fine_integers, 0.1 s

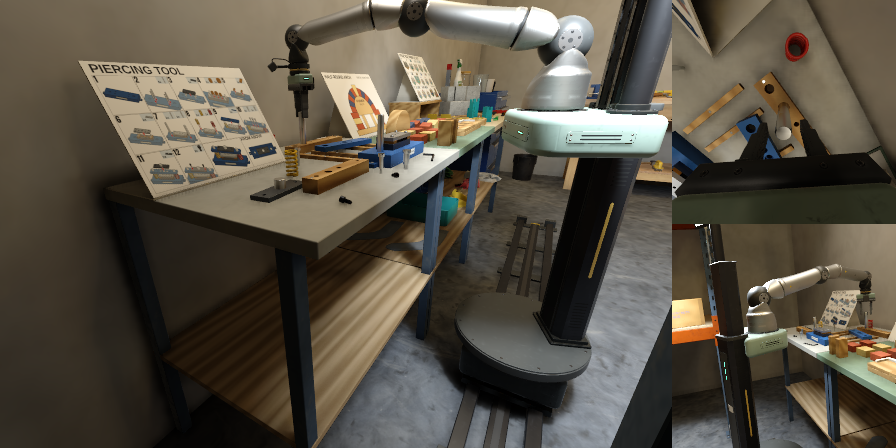R 766 -95 947, 0 0 -100, 61 -79 0, 45. Base. Camera 429 1035 1020, 18 -91 -38, -98 -19 -3
76618,-9508,94726,-29721,-10175,14,4510,0,0,0

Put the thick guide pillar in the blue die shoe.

76616,-9508,94226,-29726,-10174,0,4510,1,2,0
